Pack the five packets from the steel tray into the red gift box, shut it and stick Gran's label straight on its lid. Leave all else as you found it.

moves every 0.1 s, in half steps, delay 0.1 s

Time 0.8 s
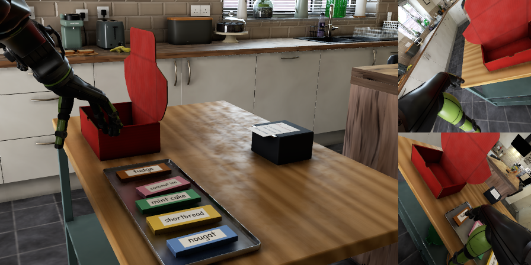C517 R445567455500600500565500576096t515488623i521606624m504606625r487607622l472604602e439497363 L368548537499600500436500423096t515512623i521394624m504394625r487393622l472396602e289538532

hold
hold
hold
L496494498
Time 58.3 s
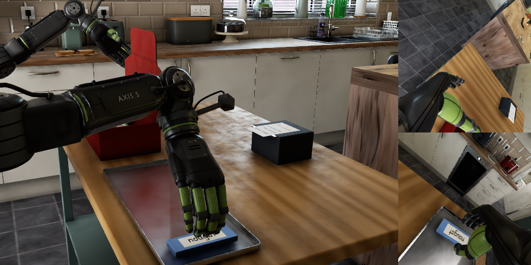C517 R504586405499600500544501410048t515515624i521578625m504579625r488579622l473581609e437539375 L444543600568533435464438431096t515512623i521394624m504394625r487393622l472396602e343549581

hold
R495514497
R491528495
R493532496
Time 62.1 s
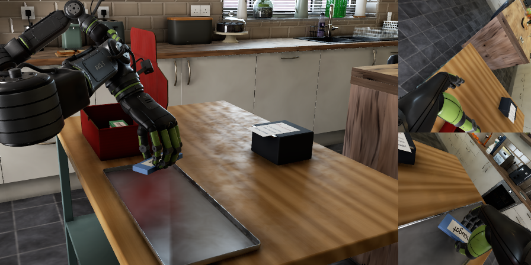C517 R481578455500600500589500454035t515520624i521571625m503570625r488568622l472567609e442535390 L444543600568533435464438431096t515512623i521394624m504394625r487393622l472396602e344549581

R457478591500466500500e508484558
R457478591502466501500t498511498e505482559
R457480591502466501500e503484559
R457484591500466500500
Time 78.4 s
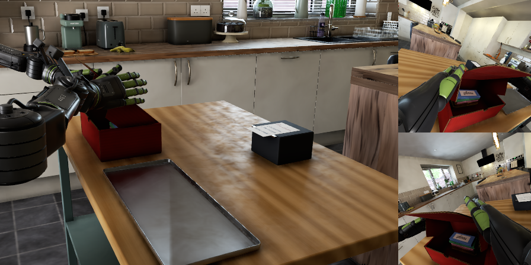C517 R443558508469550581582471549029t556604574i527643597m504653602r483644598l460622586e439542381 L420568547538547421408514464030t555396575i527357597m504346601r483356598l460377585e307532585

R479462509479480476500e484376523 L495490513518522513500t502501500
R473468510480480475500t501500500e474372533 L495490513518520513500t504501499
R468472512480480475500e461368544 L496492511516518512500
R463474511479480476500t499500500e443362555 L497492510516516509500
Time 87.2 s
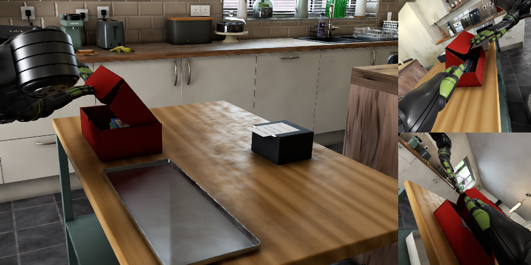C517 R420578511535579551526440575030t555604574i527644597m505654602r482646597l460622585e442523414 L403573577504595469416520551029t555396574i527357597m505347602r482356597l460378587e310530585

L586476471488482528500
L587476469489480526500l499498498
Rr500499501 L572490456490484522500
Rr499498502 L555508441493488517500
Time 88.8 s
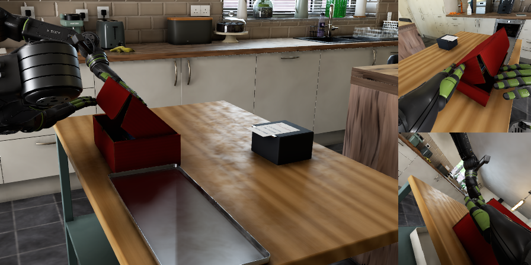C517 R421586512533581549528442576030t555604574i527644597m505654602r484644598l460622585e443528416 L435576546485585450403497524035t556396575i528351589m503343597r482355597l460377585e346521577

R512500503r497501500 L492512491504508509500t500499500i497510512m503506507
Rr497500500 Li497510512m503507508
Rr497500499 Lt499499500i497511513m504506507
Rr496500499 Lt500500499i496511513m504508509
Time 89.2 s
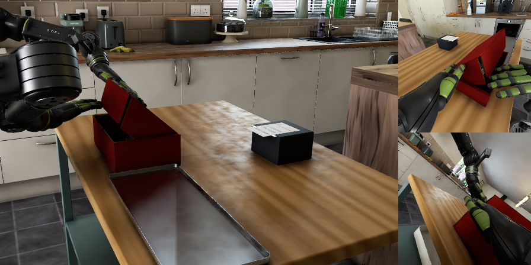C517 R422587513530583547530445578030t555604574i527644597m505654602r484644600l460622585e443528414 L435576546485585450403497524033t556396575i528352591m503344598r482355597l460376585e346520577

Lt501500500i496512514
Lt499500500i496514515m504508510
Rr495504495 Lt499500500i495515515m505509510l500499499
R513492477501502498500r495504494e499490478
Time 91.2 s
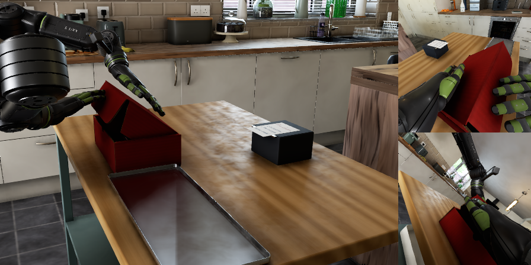C517 R429580503537578550528439574030t555604574i526644597m504654601r481648593l460623585e442524402 L449575524479585452405493529030t555396574i527357597m504346601r482355596l460376584e364518565

Rr502497505 L487510495498500503500
Li500499500r501501502l500501502
Rm500499501r501496505 Lm501503503
Rm500500501r501497503 Li500501502
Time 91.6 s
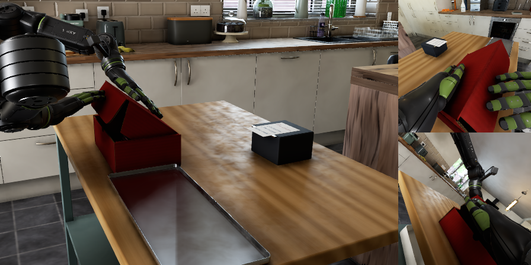C517 R429580503537578550528439574030t555604574i526644597m504653602r482647594l460623585e442524402 L449576524480585451404493529031t555396574i527355595m504344599r482352594l460375582e363518565

R494502499r501497504l499500501 L492506498501502503500r501504505
R487502495r501495506 L490506497502500501500i500500501m500504504
R487504495499498502500m500501499r500496506l499500500 Lr501504505
R496510500m500502498l501500500 L488506497m500504504r501505506l500503502
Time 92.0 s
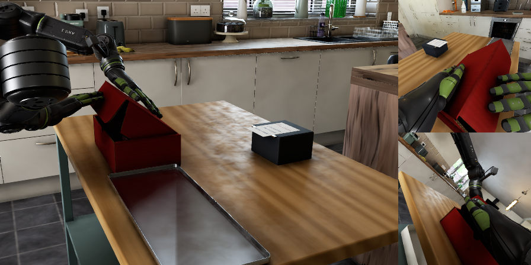C517 R427580502537578550528439574030t555604574i526644597m504654602r483646596l460623586e442525402 L449576524481586452404495528031t555396574i527355596m505345600r482353595l460375583e362517566

R503518502498500503500r499496505 L490508497i500501501
R509526505496500507500r499497503l500501498 Ll501503503
R510526506494500510500l500499500 Li500501501m500504504r500505506l501504504
R515518506492500514500r498497504e498490499 Li500500499m500504504
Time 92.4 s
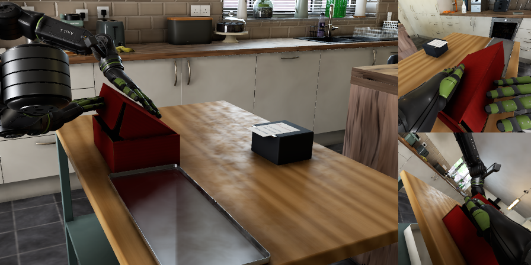C517 R428584503535579550529440575030t555604574i526644597m504654601r484647595l461621587e443528402 L448576524482586452404495528029t555396574i527357598m505346600r483353595l460376583e362517566

R515508506493502512500r497494507l500499501 Lm500504505r500505506l500504504
Rr496494507l499503496 Li500499498r500506506l500501502
Rr495495506l499504495 Li501499497
Rr495496504 Ll500502502
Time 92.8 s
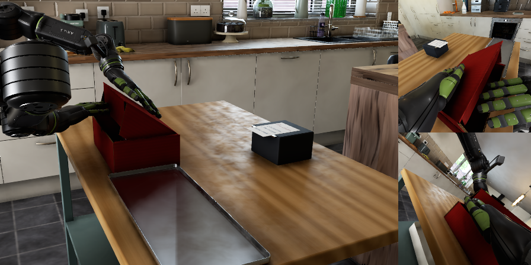C517 R430586504531582547531444577030t555604574i526644597m504654601r485645598l461620589e442527402 L449576524482586452404496527029t555396574i527358599m505347602r482354597l460377584e362517566

Rr494495504 L490508497i500499497m499503504l500504505
Rr494493506 Li500498495
Rr494497502 Li500497494l500503504
Li501496493l500504504
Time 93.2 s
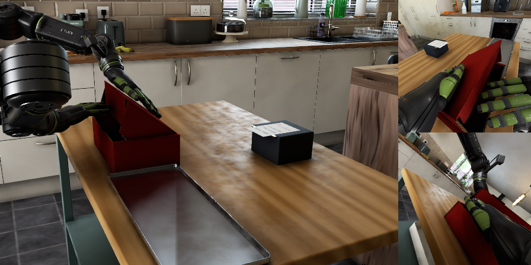C517 R430586504530583547532444577030t555604574i526644597m504654601r482641601l461620588e442526402 L449576524482586452404496527030t555396574i527356596m504346602r482355597l460377585e362517566

Rr497500499 Li500499500m499503503r500505506
R500502500498502503500r497500499 L490512497501502503500
R497508501498502508500r497501499 L488518497505504496500i499503505
R493516500496502511500 L487528499510504487500t499500500
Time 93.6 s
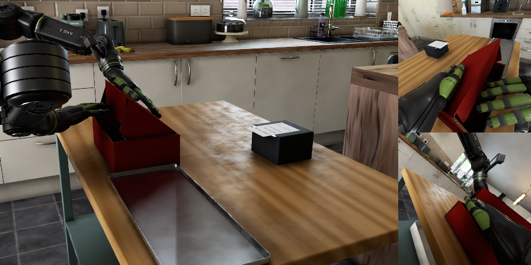C517 R429587504529584547533446577030t555604574i526644597m504654601r481643598l461620588e442527402 L449577524485587454404499528030t555396574i527355595m504347602r482355598l460378586e361517567

R490522497495502513500r498500501 L488536497512502479500
R487516495493500517500 L488540497514500476500
R485506494492500518500r499499501 L489542498514502476500r500504504
R490496497493500512500 L489534498509502484500r500504504
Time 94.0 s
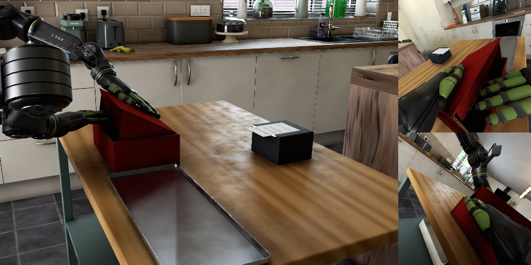C517 R426591502520588543539453579030t555604574i526644597m504654601r481642601l461621588e442527402 L449582524504593462406516529029t554396574i527356597m504347602r482355598l460378586e356518570

Rr499502498 L490524497505500496500t501500500r500504504
R500494500499502502500r499504496 Lt502500501l501502503
R500496500r500505495
Rr499504496 Ll500502502
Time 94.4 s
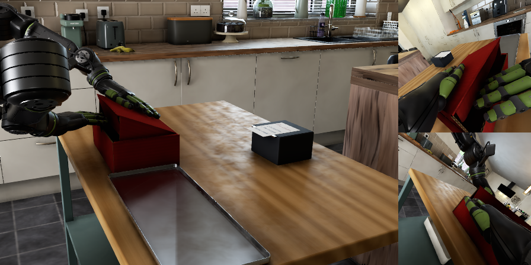C517 R426591502518590541540456580030t555604574i526644597m504654601r482640602l461621588e442526402 L449583524508593464406520529029t556396574i526356597m504347602r482355598l460378586e356518571

Rr499504495 Lt501501500l500502502
R490496490500490500500r499504495e496494486 L493520500503502499500t501500500
R473496475500478500500r499505495e495494460 L494526499506502490500t501500500
R475490467501474498500r499506494e491494444 L496528500509502484500r500504504l500501501
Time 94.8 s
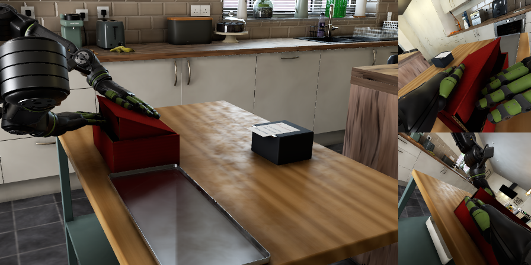C517 R424590501515590541536456582030t555604574i526644597m504654601r482642600l461621588e442525401 L449584524511593465407522530030t556396574i526356597m504347602r483356598l460378586e356518571

R493484468503478499500r499505494e487488439 L497530501511500485500t499500500m500502502
R508480474502482501500r499504495e485482443 L499528502511500485500t500501500
R511480476500484500500r500501499 L499526502508500486500t499500501
R528472468500484500500 L499528502509502484500t499500501r500503503
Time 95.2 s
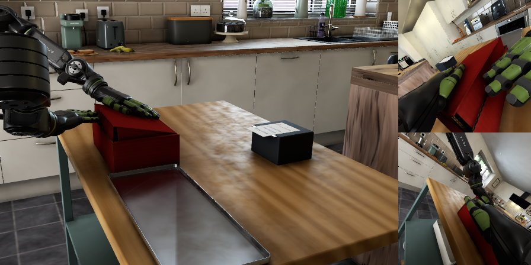C517 R423587494509589544522455587030t555604574i526644597m504654601r482648595l461621588e439522387 L451588525526592473412535531030t556397574i526356597m505347602r483356598l461378586e354521573

R550458453500484500500r500499501 L501530503511502481500t501500500
R569452445500490500500 L502530504511500481500t499499500
R578454448 L503528502510500483500m499501502l500500501
R564466461r501498502 L502524504507500488500e500528507
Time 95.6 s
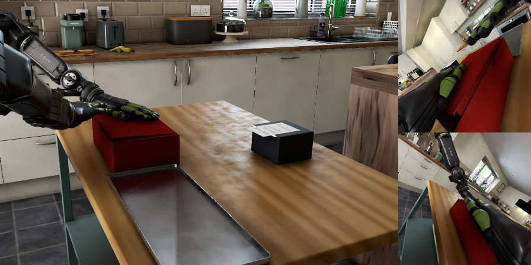C517 R437578483505589545515455588030t555604574i526644597m504654601r482646596l461621588e430515372 L452592525541589479418546535030t556396574i526356597m504347602r482356598l460377586e354524574

R539478476 L500518504505500496500t498499500e501524505
R523488488499502502500 L499514502t499500500i501499499m500501501r500504504l500503503e502508501
R518490489 L497512501501500503500i500501500e503504499
R519490488500502500500 L497514501501500503500t501500500r500504505e503504499
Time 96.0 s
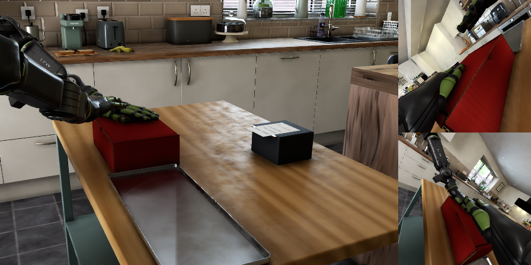C517 R444575479505589545516455588030t555604574i526644597m504654601r483645598l461621588e426511369 L453593526545587481420549535029t554395574i527356596m504346602r482356598l460378586e354527575

R519490488500504500500 L497514501501500503500m500501501r500503504l500500499e506502497
R518488489l500499501 L497516501501500503500r500504505
R519490488l500502497e494504490 Lr500503504
R514492492498502499500e497508489 Lm500502502l500501501
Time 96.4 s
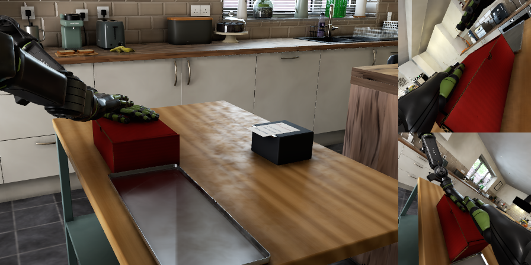C517 R448573477506589545518455588030t555604574i526644597m504654601r483645598l461620589e425510368 L453593526546587481420549535029t556396574i526357596m504347602r482356598l460378585e354527575

R507498495e500506493 L497516501503500502500r500502503l499500500
Re499502497 Lt500501501r500503503
L497516501501502503500r500506506
Lr500507506
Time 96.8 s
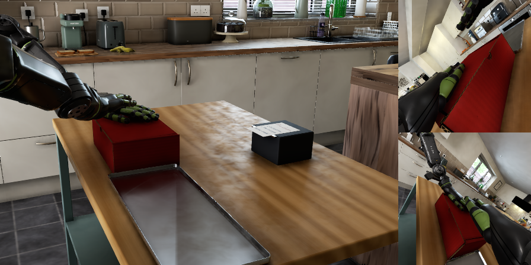C517 R449573476506590544518456588030t555604574i526644597m504654601r483645598l461621588e425511366 L453593526546587482421549536029t555396574i526357596m504347602r483356599l460378585e354527574

Lm500501501r500502501l501500500
Lt500500501r500501500
Lt501500500m500500499r499501499
Lm500499499r499501499
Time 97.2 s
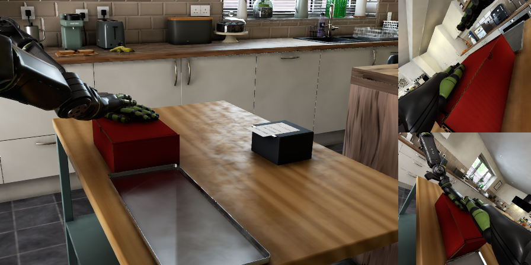C517 R449572476506590544518456588030t555604574i526644597m504654601r483645598l461621588e425511366 L453593526546587481421550536029t556396575i526357596m504348603r482357599l460378585e354528575

R501500503 Lr500501499
Lr500501499
Lr501501498
hold
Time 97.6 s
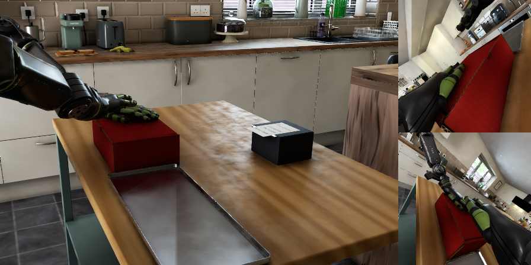C517 R449573476506590544518456588030t555604574i526644597m504654601r483645598l461621588e425511367 L453593526545587481421549536029t556396574i526357596m504346602r482356597l460377585e354527575

Li500501501r500498497l500499500
R507500492498496499500 L496516507r500500501
R533510466495486497500e500534477 L492516518i500501502r500500501l500500501
R559520442488480497500e502558469 L483516534r500500502l500501500
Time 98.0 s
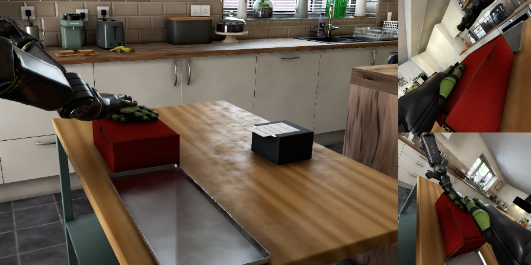C517 R452574473505590542514457589030t555604574i526644597m504654601r483645598l461621588e425514364 L453593527545587481420549536030t556396574i527357596m504346601r482355596l460376585e353528575

R566526430479478500500l499502497e504554477 L473516554i500501502r500498499
R563534430471480502500e508538493 L466516566i500500501r500501502
R556542442469482501500e519534511 L463516576m500501502r500501502
R548554456470482499500e525534521 L464516574
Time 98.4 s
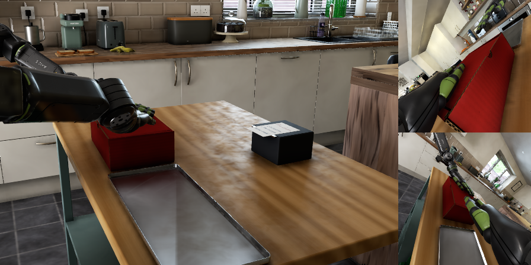C517 R465580459500596529501471596030t555604574i526644597m504654601r483645598l461620588e426522362 L448593536545588482420548536030t556396574i527356596m505346601r482354596l461377586e346532580

R539562469473484498500e527528529 L466516566i499503503
R527564481476488498500 L472516556i499503504r500499499l499500498
R514560492480494498500 L479516541i499503503r500500499l499500498
R503552499485498498500 L484516528i500501501l498500497
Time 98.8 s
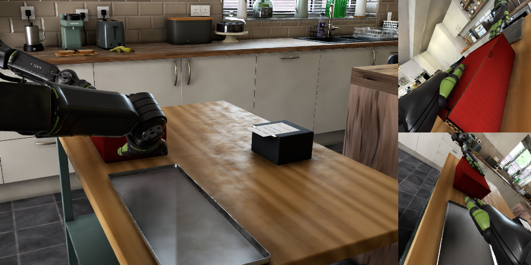C517 R472596452499600508491491599030t555604574i526644597m504654601r483645598l461620588e432529369 L443593548545587482421549536029t556396574i527357597m505346602r482354597l461378586e333542584

R498540503e508518509 Lt499501501i500502501r500501500
R496526502e504524500 Li500500499m499501500r500501501
R496514502e501514498 Li499500500m499501500l500500499
R494504510m500500499 Lt501501501i499501501m499502500l501499500
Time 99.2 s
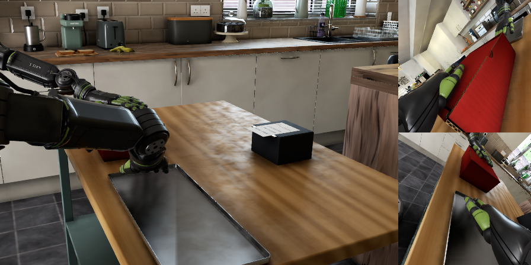C517 R472602452499600505491494599030t555604574i526644597m504655601r483645598l461620588e434532370 L442593550545588482420548536029t553396574i527356596m505346602r482355597l459378583e332543584

R487502523m500499501 Lt503501501i499501501m499501499l501498500
R483500534 Li500500501l501499501
R480502539m501499501 Lt501501501i500501501m499502501l500501502
R480498535m501500499 Li500501501m499499498
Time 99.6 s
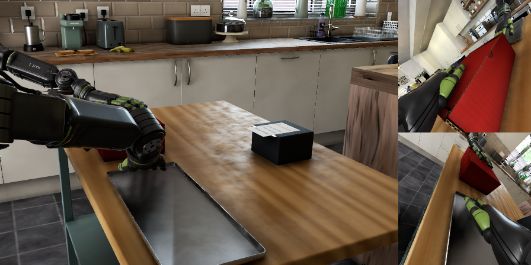C517 R470602457499600507491493599030t555604574i526644597m504654602r483645598l461620588e435531373 L442593550545588482420548536030t556396574i526356596m504347601r482355597l460376584e332543584

R486482520m501499500 Lr500501502
R497462505500502500500m501500498 Li500501501m500498498r500501502
R507440495507508500500m501503496 Lt500500501m501500502
R514426492513516501500m500503496 Lt499500501r500500499
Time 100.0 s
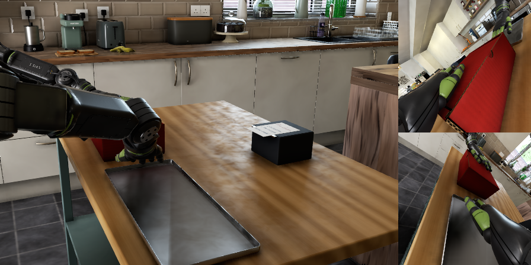C517 R469597459499600507492493599028t555604574i526644597m504651606r483645598l461620588e435529373 L442593550544588482420548536030t555396574i527356596m504345599r482354597l460377585e332543584

R520424498518520501500 Lt500500501m500502503r500501501
R521436503516520500500m500503496 Lm500501502r501500500
R514462504 Lr501502502
Lt501501501
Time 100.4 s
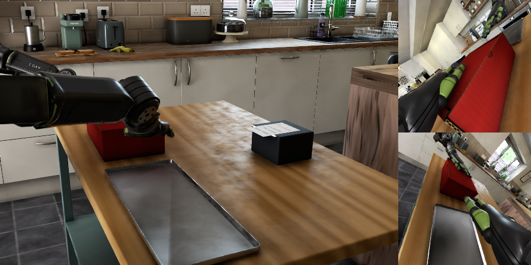C517 R474583459501598519506481598028t555604574i526644597m505651605r483645598l461620588e431527367 L442593550545588482420548536030t556396574i526356596m504346601r482354597l460377585e332543584

R501498503500500500500 Lt501501501i501501502m500501500
Lm500500499r500502502
Rt501500500i500499501m500500499 Lm500501500l501500501
Rt514488507i500493508m500496503r500497503 Lm500501502
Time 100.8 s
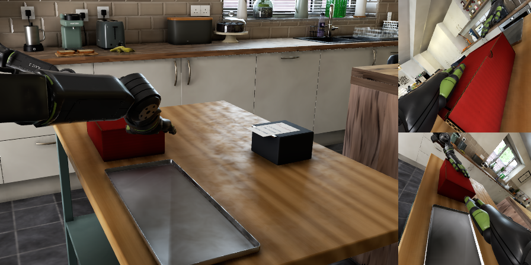C517 R474582459501598519506481598028t556604574i526644597m505651605r483645598l461620588e431527367 L442593550545588482420548536030t557396574i527356597m504346601r483355597l460377585e332543584

Rt523462524i499483517m501489509r501469520l501490508 Lt499500501i500503503m500501501r500502503
Rt509432541i498474521m501475514r504419514l508451516 Ll500499499
Rt471411544i498474518m502465513r507402476l516424493 Li500502502m500501501l499500500
Rt441417528i498481511m501472508r506429452l516432463 L494516506t500501501i500501500l499499498
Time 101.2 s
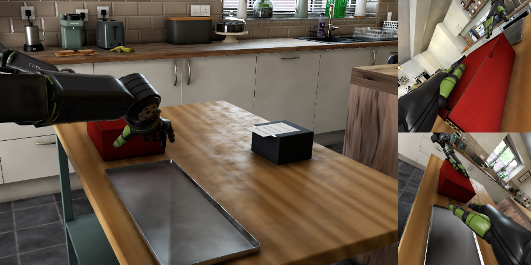C517 R474582459501598519506481598064t570542614i525619618m506624624r487566613l462570605e431527367 L442593550545587482420549536030t556396574i527357597m504346601r483355598l460376585e332543584

Ri499487506m501484502l517469455 Li500501501m500501502r500501501
Rt470474498m500493500l507497475 Lt500500501i500501501m500501501
R496498502l499500493 Lr499501501l500499499
R503492506501504498500t495508500i500487502m500490500r500501495l500500497 L493508508m500501501r499502502
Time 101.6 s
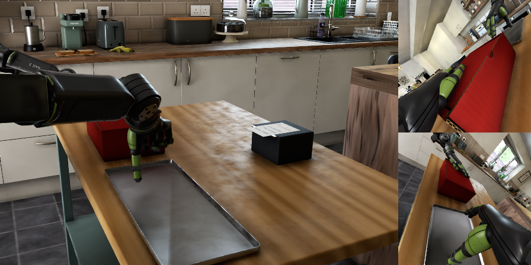C517 R474583459501598519506481598096t518489624i524606624m506606625r490539570l478539561e431527367 L442593550545587482420548536030t557396575i527357597m504346602r483355597l460377586e332543584

R523474520507516495500t497515501i500483501m500488500 L490480517501506503500
R538456534512526491500t498515501i500485501m500488500 L485458533502512504500t499500500l500498497
R544448539515528490500t500512500i500489500m500488500 L484456548504518505500r500501500l500499498
R545448538516530488500t500512500i500488500m500488500 L479470557506522506500i500499499m500499500r500499499
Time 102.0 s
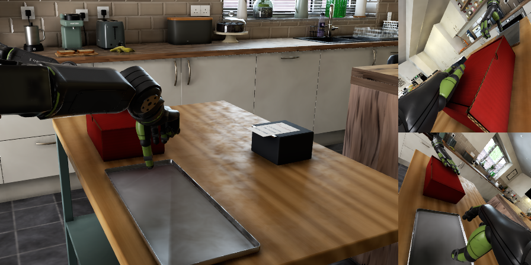C517 R482575466509596526520473594070t515505625i524588625m506592625r490540566l478539559e431524369 L440587556541589480422545543029t555396575i527358598m504347603r482357599l460376585e329542585

R547454534516530488500t500513500i500488500m500488500 L477478560505526507500r500498498
R546460536515530490500t500512500i500488500m500488500 L477480560505526507500l500499498
R548470537515530490500t500510500i500495500m500488500 L479480560505526507500m500500499l500499498
R543476534515528490500t500502500i500495500m500495500 L480484555503524506500m500501500
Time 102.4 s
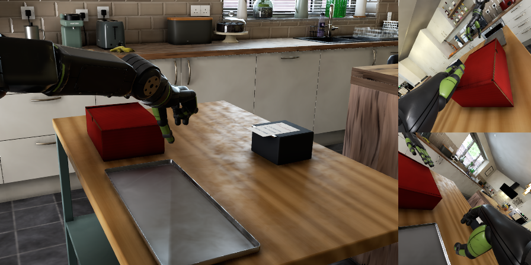C517 R493567474523592533537460584041t515519625i524574626m506577625r490540566l478539559e432515376 L435583569532592477429539559030t555396575i527357597m504347602r482355597l461378587e331543584

R530486524511520493500t500502500i500497500m500495500 L483486541503518506500m500500499l499498497
R518490517507512495500m500499500 L487490527502512504500
R514494512506510494500t500501500 L492490518502508504500
R517494510506512494500t500503500i500498500m500499500e501472538 L492492518502508504500
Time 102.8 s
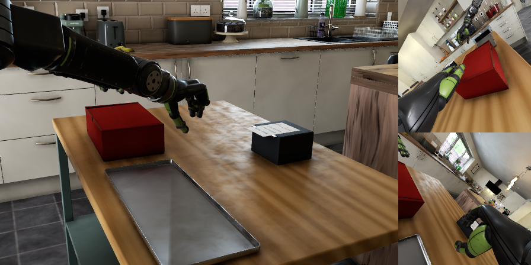C517 R499564479531588536545453576036t515521625i524572626m506573625r490540566l478539559e432507385 L432581576526593475435536567030t555396575i527357597m504347602r482355597l460378587e336543584

R517496510505512496500t500501500i500499500e504488530 L491492520502510504500
R527500518507518495500m500498500e510500531 L489490531504514505500
R539504529511526493500i500501500e518510545 L485486547506518506500
R546506536515530490500e524522551 L486486540504516505500
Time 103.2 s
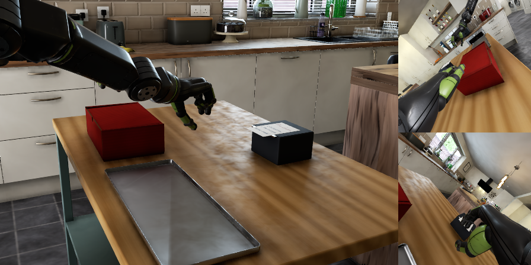C517 R504564482537585537551448569034t515522625i524570625m506572625r490540566l478539559e433505389 L430580582522594475440533573030t555396575i527357597m504347602r482355597l460378587e340542582

R548510537515530490500e527536550 L492492518
R545512538515530490500e529550547
R543512537516530488500e529560547
R546512536516530488500e527566550
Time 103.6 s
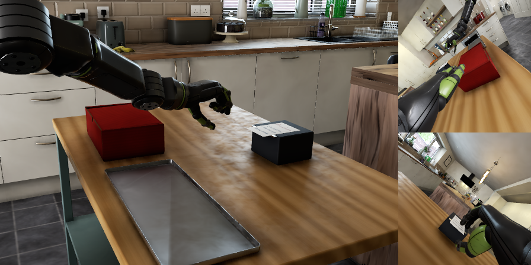C517 R516567491553577535561436548034t515522625i524571626m506571625r490540566l478539559e439515402 L428579586519595475443531576030t555396575i527357597m504347602r482355597l460378587e345541580

R547514539516530488500e524574555 L498498496500502500500
R535512527511522493500e516560544
R515506511505510496500 L499498497500500500500
hold
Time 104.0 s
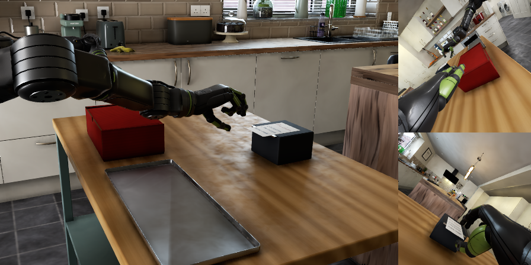C517 R524570497562572532563430533034t515522625i524571626m506571625r490540566l478539559e443526410 L428579586518595475444531577030t555396575i527357597m504347602r482355597l460378587e346541580

hold
hold
hold
hold
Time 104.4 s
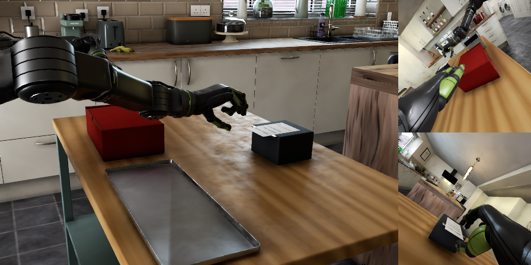C517 R523569497563571532563430533034t515522625i524571626m506571625r490540566l478539559e443526410 L428579586519595475444531576030t555396575i527357597m504347602r482355597l460378587e346541580

R500498496
hold
hold
hold
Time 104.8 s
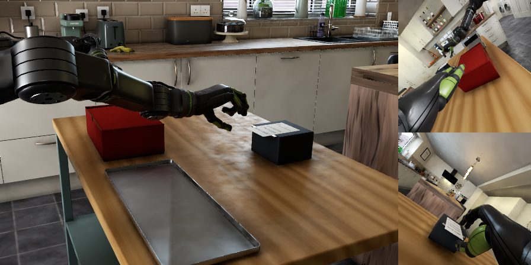C517 R524569497563571532563430533034t515522625i524571626m506571625r490540566l478539559e443526410 L428579586519595475444531576030t555396575i527357597m504347602r482355597l460378586e346541580

R512514503t500502500i500499500m500499500
R528530507500502500500t501509498i500496499m500496499r500500499e508550523
R533538510t500505500i500495500m500495500r500499500e506556529
R534532508503504499500t500504500i500495500m500495500e502546536 Ll500499498
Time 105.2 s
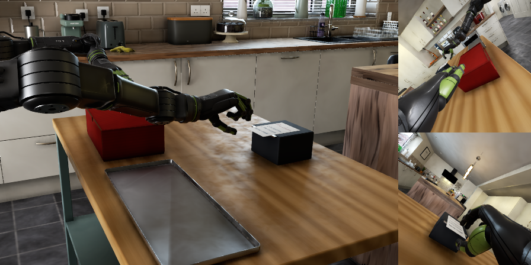C517 R529575498563571531564430533025t516528624i524568625m506568625r490540566l478539559e444533414 L428579586519595475444531576030t555396575i527357597m504347602r482355597l460378586e346541580

R531516511t501514497i499493499m500494498r500500499l500500499e499532541 Ll500498497
R530502513t499500500i500499500m500499500r500501500l501500500e497524542 Ll500498498
R530494513t501513496i499493498m500494498r500501499l501500499e495518545
R526496511t499493502i501502501m500502502r500500501l500500501 Ll499498497
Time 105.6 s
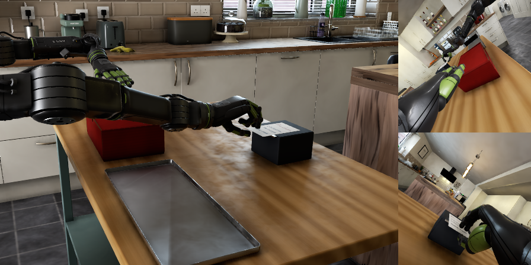C517 R536577501563571531564429531015t515534623i523564625m506564624r490540565l479539559e443538422 L428579586519595475444531576030t555396575i527357597m504347602r482355597l460377585e346541580

R515496506m500502501 Ll499498497
R504496500500500500500t499491502l500500501
Rm500501500 Ll500499498
Rt500506500i500494500m500495500 Ll500499498
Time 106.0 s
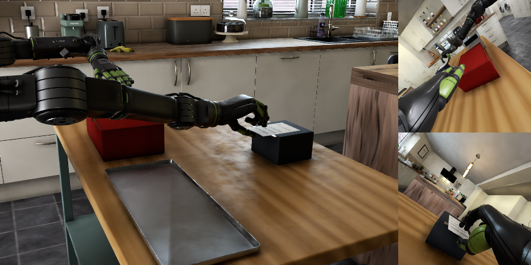C517 R538577503563571531564430531022t515528624i524565626m506566625r490540566l479539560e442539425 L428579586519595475444531576030t555396575i527357597m504347602r482355597l460377585e346541580

Rt500506500
Rt500506500i500494500m500495500 Ll500499498
Rt500505500i500494500m500495500 Ll500498497
Rt500505500i500494500m500495500
